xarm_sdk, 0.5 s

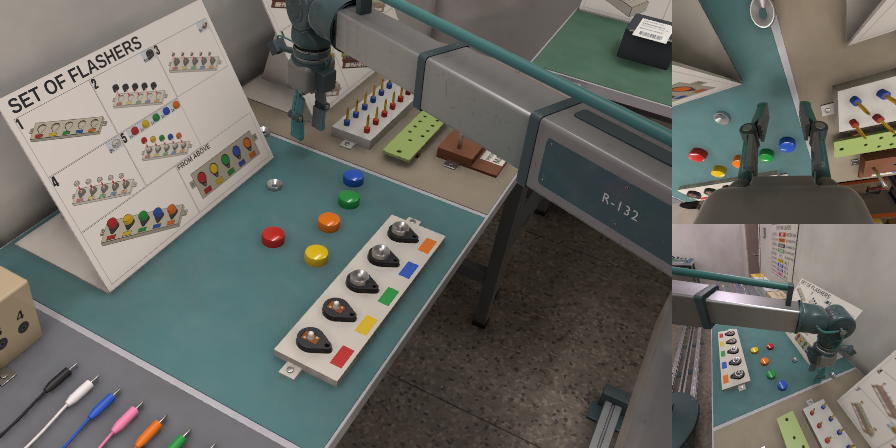R 793 -340 58, 0 0 -100, -26 -97 0, 40. Camera 213 649 771, 35 -69 -63, -86 -50 6
arm.set_servo_cartesian([792.5, -339.9, 58.4, -179.9, 0.1, -15.0])
arm.set_gripper_position(351)

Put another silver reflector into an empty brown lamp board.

arm.set_servo_cartesian([894.3, -347.1, 42.7, -179.9, -0.1, -15.1])
